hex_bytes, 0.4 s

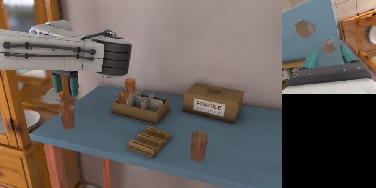R -287 354 854, 0 100 0, -89 0 45, 73. Base. Camera 461, 0 39 92, 100 0 0

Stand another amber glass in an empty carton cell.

8068118EE8008008003A1800800800
